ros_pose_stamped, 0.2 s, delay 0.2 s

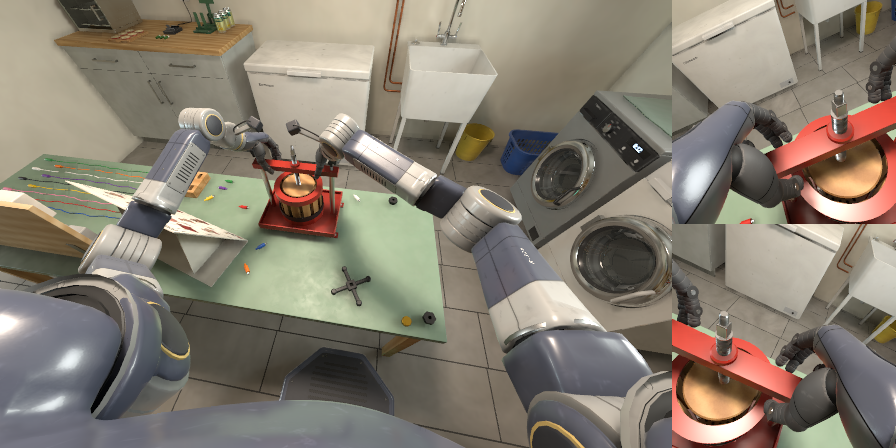R 633 148 1009, 1 31 -95, 100 1 1, 42, tips 16 18 124, 24 75 125, 6 75 125, -10 41 62, -22 40 55. L 633 293 1009, 1 -31 -95, -100 0 -1, 41, tips 15 -19 124, 23 -75 126, 6 -75 125, -10 -41 62, -22 -40 55. Base. Camera 107 14 1470, 58 9 -81, 15 -99 0
right_pose: {position: {x: 0.6334, y: 0.1481, z: 1.0091}, orientation: {x: -0.694, y: -0.703, z: -0.115, w: 0.107}}
right_gripper: {position: 0.0416}
right_thumb: {thumb_x: 0.0155, thumb_y: 0.0185, thumb_z: 0.1243}
right_index: {index_x: 0.0238, index_y: 0.0751, index_z: 0.1251}
right_middle: {middle_x: 0.0062, middle_y: 0.0751, middle_z: 0.1253}
right_ring: {ring_x: -0.0103, ring_y: 0.0409, ring_z: 0.0616}
right_little: {little_x: -0.0217, little_y: 0.0395, little_z: 0.0554}
left_pose: {position: {x: 0.6329, y: 0.2934, z: 1.0088}, orientation: {x: 0.699, y: -0.698, z: 0.114, w: 0.107}}
left_gripper: {position: 0.0414}
left_thumb: {thumb_x: 0.0149, thumb_y: -0.0188, thumb_z: 0.1242}
left_index: {index_x: 0.0234, index_y: -0.0752, index_z: 0.1255}
left_middle: {middle_x: 0.0064, middle_y: -0.0753, middle_z: 0.1255}
left_ring: {ring_x: -0.0099, ring_y: -0.0407, ring_z: 0.0616}
left_little: {little_x: -0.0216, little_y: -0.0400, little_z: 0.0555}
base: {forward: 0.0000, left: 0.0000, turn_left: 0.000}

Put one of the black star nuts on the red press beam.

right_pose: {position: {x: 0.6325, y: 0.1466, z: 1.0178}, orientation: {x: -0.694, y: -0.703, z: -0.113, w: 0.106}}
right_thumb: {thumb_x: 0.0145, thumb_y: 0.0183, thumb_z: 0.1243}
right_index: {index_x: 0.0238, index_y: 0.0752, index_z: 0.1251}
right_middle: {middle_x: 0.0062, middle_y: 0.0751, middle_z: 0.1252}
right_ring: {ring_x: -0.0103, ring_y: 0.0404, ring_z: 0.0651}
right_little: {little_x: -0.0218, little_y: 0.0398, little_z: 0.0577}
left_pose: {position: {x: 0.6318, y: 0.2924, z: 1.0178}, orientation: {x: 0.699, y: -0.698, z: 0.114, w: 0.107}}
left_gripper: {position: 0.0436}
left_thumb: {thumb_x: 0.0151, thumb_y: -0.0184, thumb_z: 0.1243}
left_index: {index_x: 0.0234, index_y: -0.0763, index_z: 0.1255}
left_middle: {middle_x: 0.0064, middle_y: -0.0764, middle_z: 0.1255}
left_ring: {ring_x: -0.0099, ring_y: -0.0410, ring_z: 0.0654}
left_little: {little_x: -0.0216, little_y: -0.0397, little_z: 0.0580}
base: {forward: 0.0001, left: 0.0001, turn_left: 0.000}
